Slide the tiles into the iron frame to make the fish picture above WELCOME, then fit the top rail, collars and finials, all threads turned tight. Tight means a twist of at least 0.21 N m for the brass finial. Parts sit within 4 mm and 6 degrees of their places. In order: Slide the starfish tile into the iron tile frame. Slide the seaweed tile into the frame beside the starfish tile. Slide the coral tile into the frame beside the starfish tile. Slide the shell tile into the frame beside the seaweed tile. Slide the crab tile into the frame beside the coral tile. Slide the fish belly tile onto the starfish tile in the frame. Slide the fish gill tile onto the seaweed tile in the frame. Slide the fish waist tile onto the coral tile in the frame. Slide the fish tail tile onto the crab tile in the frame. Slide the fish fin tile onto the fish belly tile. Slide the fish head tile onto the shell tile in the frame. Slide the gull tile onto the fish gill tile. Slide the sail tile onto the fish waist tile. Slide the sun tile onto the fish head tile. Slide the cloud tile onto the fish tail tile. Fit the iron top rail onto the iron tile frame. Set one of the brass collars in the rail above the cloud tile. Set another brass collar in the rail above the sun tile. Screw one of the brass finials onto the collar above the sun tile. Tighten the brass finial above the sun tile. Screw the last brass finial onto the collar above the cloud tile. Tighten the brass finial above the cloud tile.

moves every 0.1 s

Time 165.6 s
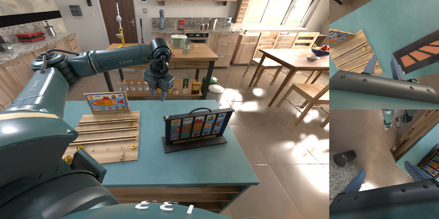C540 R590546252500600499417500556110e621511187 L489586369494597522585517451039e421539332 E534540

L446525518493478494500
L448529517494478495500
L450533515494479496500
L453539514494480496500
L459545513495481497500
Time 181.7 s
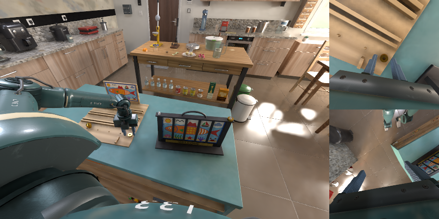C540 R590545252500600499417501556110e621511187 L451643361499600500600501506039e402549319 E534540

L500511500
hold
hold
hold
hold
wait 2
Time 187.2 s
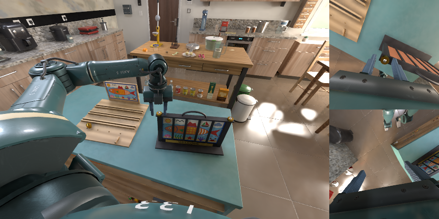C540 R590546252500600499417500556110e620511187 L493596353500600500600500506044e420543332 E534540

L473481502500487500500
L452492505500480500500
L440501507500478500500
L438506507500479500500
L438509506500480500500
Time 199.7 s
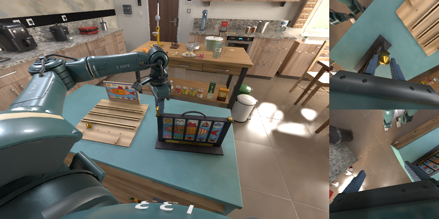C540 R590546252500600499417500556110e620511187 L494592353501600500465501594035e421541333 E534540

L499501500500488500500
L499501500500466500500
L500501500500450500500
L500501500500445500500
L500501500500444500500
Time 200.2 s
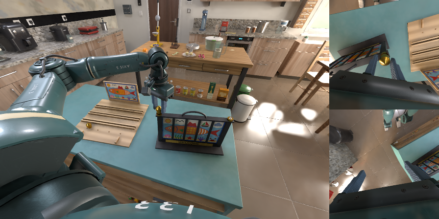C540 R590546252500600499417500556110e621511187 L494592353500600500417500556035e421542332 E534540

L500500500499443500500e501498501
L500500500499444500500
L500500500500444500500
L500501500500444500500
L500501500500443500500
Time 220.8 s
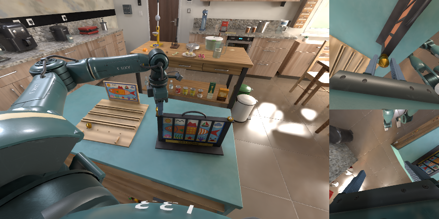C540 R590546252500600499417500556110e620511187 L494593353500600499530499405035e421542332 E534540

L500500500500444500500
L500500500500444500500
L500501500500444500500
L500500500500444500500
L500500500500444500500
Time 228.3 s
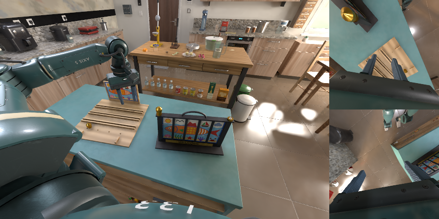C540 R590546252500600499417500556110e621511187 L457586361500600500415500448043e398540315 E534540

L441517512500455500500
L442519512500456500500
L442521512500457501500
Re500500499 L442523512501457501500e488502481
L443525511501457500500e490503484
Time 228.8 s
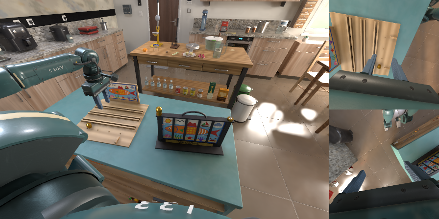C540 R590546252500600499417500556110e620511187 L426597367500600500480499402043e388540302 E534540

L446527511501458500500
L447531511500458500500
L450536511500459500500
L454539509500461501500
L461543508501465501500
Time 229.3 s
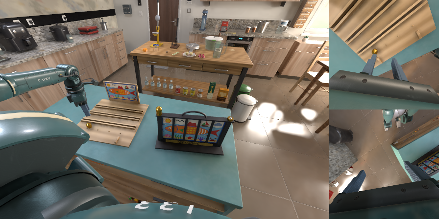C540 R590545252500600499417500556110e620511187 L398614373500600499554499416043e388541301 E534540

L471544507501471501500
L483540505500482500500
L492531503500493500500
L497517501
L500506500
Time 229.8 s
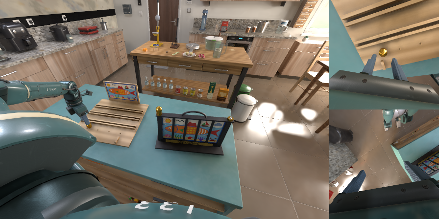C540 R590545252500600499417500556110e620511187 L389632375500600499576500435043e392543308 E534540

hold
hold
hold
hold
L500508503501501500500
L500516505501502500500
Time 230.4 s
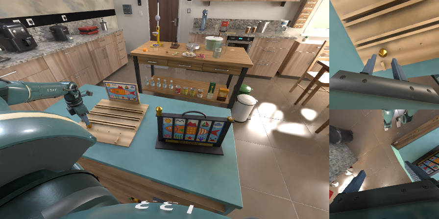C540 R590545252500600499417500556110e620511187 L389633375500600500576500435043e393543309 E534540

L500519505
L500517503500501500500
L500515501
L499512500500500500460
L500507500500500500460
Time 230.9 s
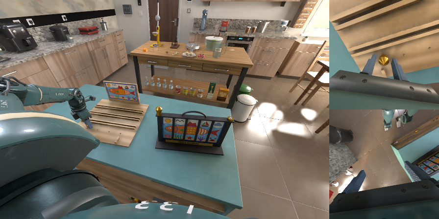C540 R590545252500600499417500556110e620511187 L389642377500600500575500434042e397547314 E534540

L500502500500500500460
L500501499500500500468
L500500499
hold
hold
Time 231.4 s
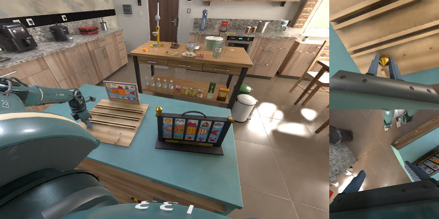C540 R590545252500600499417500556110e620511187 L389643376500600500575501434027e397547314 E534540

hold
L500498500
L500484500
L501467500
L505451499500496500500
L512443497500493500500
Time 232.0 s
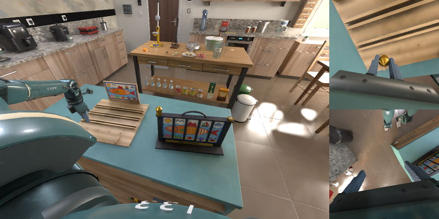C540 R590545252500600499417501556110e620511187 L390627376500600501577501436027e392543308 E534540

L523442495500489500500
Re500500501 L534445493500486500500e489498483
L544451491499485500500
L550457490499484499500
L555463489499484499500
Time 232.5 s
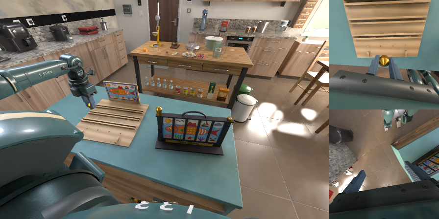C540 R590546252500600499417501556110e621511187 L411600372500600501591501458027e387541300 E534540

L559467489500484499500
L562472489500483500500
L562476489499483500500
L564479488499484499500
L565481488500484499500
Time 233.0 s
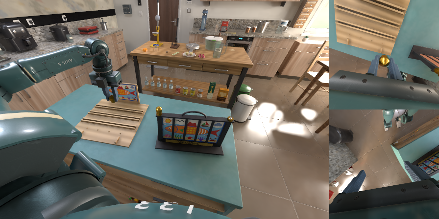C540 R590546252500600499417501556110e621511187 L444587366500600500599500487027e393540309 E534540

L566483488500483500500
L565485488500483500500e531495531
L566487487500483499500e535493531
L565489487500484499500e539492530
L565491487500484499500
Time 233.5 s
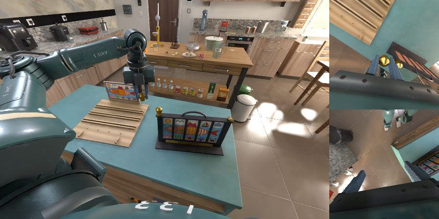C540 R590546252500600499417501556110e621511187 L479580359499600501599501517027e410538326 E534540

L566492488500483499500
L566493488500483499500
L567495488500484500500
L566496487500484500500e559491516
L566497487500483499500
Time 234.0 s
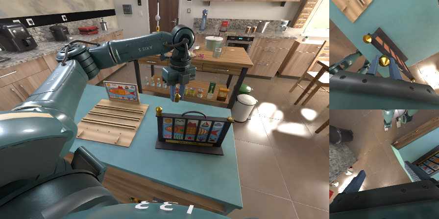C540 R590546252500600499417501556110e620511187 L515577352499600500589501546027e439534338 E534540

L566499487500483499500
L566501487500484499500
L567502487500483499500
L566503488500483500500
L566506487500483500500
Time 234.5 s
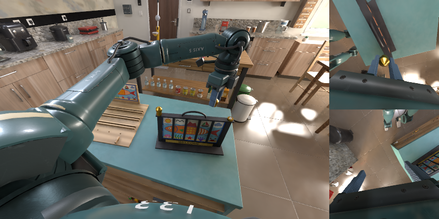C540 R590546252500600499417501556110e620511187 L550578346499600499570501571027e473532337 E534540

L565509488501482499500
L564514488501481499500
L558518489500482500500
L543521492500487500500
L527520496501492499500
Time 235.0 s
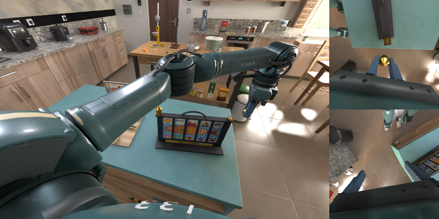C540 R590546252500600499417501556110e620511187 L579586340499600500547501588027e505535321 E534540

L512514499501496499500
L503505501
hold
L500499501
hold
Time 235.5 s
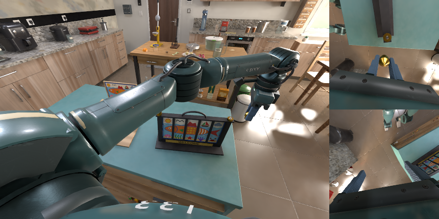C540 R590546252500600499417500556110e620511187 L581588340500600500545500589027e509537318 E534540

hold
L489500505
L478500509
L472501512
L474503511
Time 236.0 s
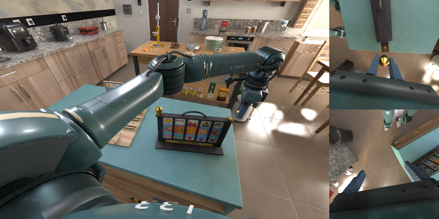C540 R590546252500600499417500556110e621511187 L572589343500600500545500589027e501537325 E534540

L482505507
L490506504
L497506501
L499505500
L500504500
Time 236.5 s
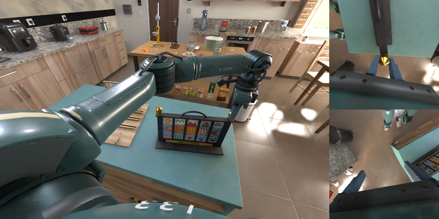C540 R590546252500600499417500556110e621511187 L568592345500600500545500589027e495539329 E534540

L501504501500503500500
L501504501500523500500
L501504501500544500500
L501504501500555500500
L501504501500557500500
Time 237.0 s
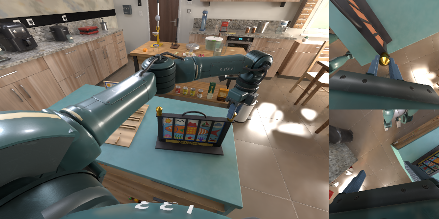C540 R590546252500600499417501556110e621511188 L568592345500600500584500554027e496539329 E534540

L501504501500557500500
L501504501500557500500
L501504501500557500500
L501504501499557500500
L502504501499557500500
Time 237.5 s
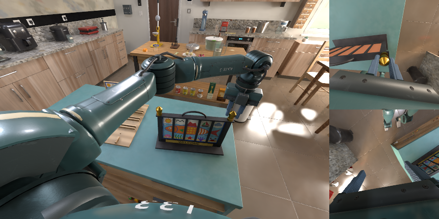C540 R590546252500600499417501556110e621511188 L568592345499600500585501447027e495539329 E534540

L502504501500557500500
L502504501500557500500
L502504501499557500500
L502504501499557500500
L502504501499557500500
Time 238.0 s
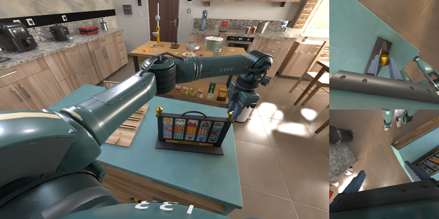C540 R590545252500600499417501556110e621511188 L568592345499600500497500400027e496539329 E534540

L502504501499557499500
L502504500499557499500
L502504500499557500500
L502504500499557500500
L502504500499558500500
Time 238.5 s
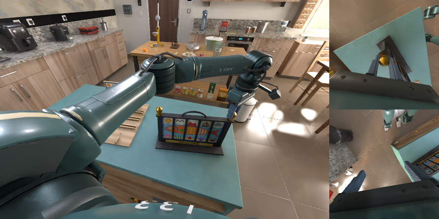C540 R590545252500600499417501556110e621511188 L568592345500600501413500451027e495539329 E534540

L502504500499557500500
L502504500499557500500
L501504500499557501500
L501504500499557501500
L501504500499557501500
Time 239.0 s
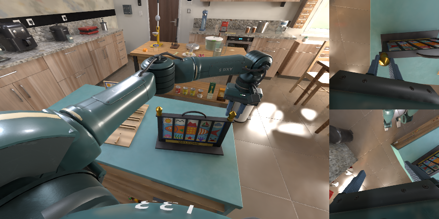C540 R590546252500600499417501556110e621511188 L568592345500600501414500550027e495539329 E534540

L501504500499558501500
L501504500499553501500
L501504500499534501500
hold
L501504500500503500500
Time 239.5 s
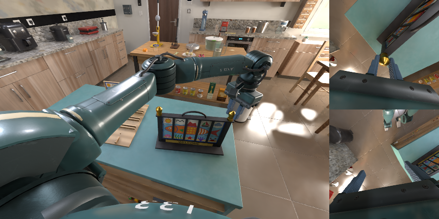C540 R590546252500600499417501556110e621511188 L568592345499600500458500591027e496539329 E534540

hold
hold
L501501500
L501498500
L501497500
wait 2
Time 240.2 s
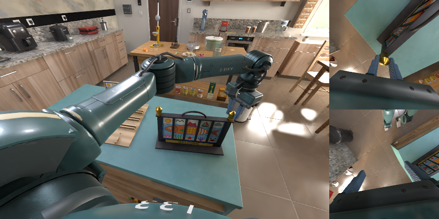C540 R590545252500600499417501556110e621511187 L568592345499600500459500591027e495539329 E534540

L501497500500500500510
L501497500500500500508
hold
hold
L500501500500488500500
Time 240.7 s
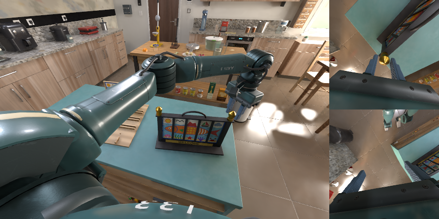C540 R590546252500600499417501556110e620511187 L568591345499600500457500590035e495539328 E534540

L500501500500466500500
L500501500500450500500
L500500500500445500500
L500500500500444500500
L500500500500444500500
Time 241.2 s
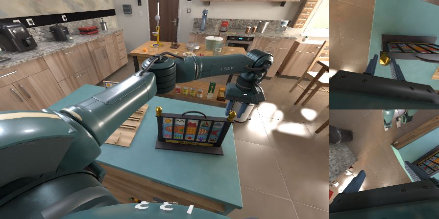C540 R590546252500600499417500556110e621511187 L568591345500600500402500520035e495539328 E534540

L499500500501444500500
L499500500501444500500
L500500500500444500500
L500501500500444500500
L500501500500444500500
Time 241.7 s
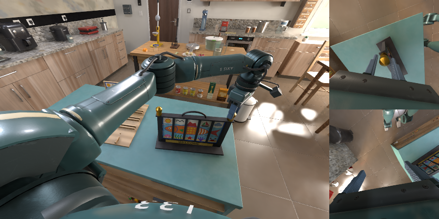C540 R590546252500600499417500556110e621511187 L568592345500600500432500427035e495539329 E534540

L500500500500444500500
L500500500500444500500
L500500500500444500500
L500500500501445500500
L500500500501444501500
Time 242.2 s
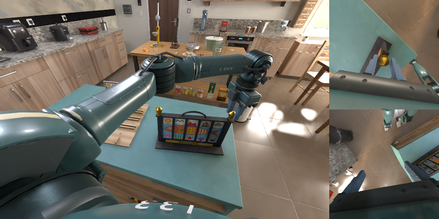C540 R590546252500600499417500556110e621511187 L568592345500600500527500404035e495539329 E534540

L500500500500444501500
L500501500500444500500
L500501500501445500500
L500500500501444500500
L500500500500444500500
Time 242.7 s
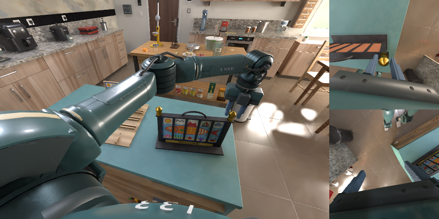C540 R590546252500600499417500556110e621511187 L568592345499600500597501474035e495539329 E534540

L500500500500444500500
L500500500500444500500
L500500500501444500500
L500500500501444500500
L500500500500444500500
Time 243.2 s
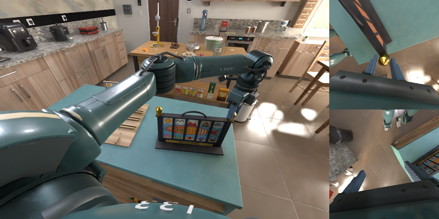C540 R590546252500600499417500556110e621511187 L568592345500600500572500569035e495539329 E534540

L500500500500444500500
L500501500500444500500
L500501500500456500500
L500500500500478500500
hold
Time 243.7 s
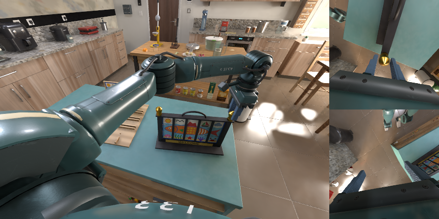C540 R590546252500600499417500556110e621511187 L568592345500600500510500600035e495539329 E534540

hold
L500500500500500500465
hold
hold
hold
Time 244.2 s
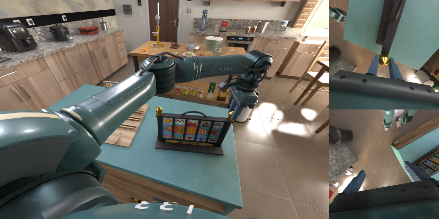C540 R590546252500600499417500556110e621511187 L568592345500600500510500600027e495539329 E534540

L500500501500512500500
L500500501500534500500
L500500501500550500500
L500500501500556500500
L500500501500556500500
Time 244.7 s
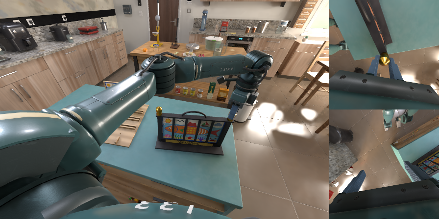C540 R590546252500600499417500556110e621511187 L568592345500600500574500568027e495539329 E534540

L500500501500556500500
L500500502499557500500
L501500502499556500500
L501500502500556500500
L501500502500557500500
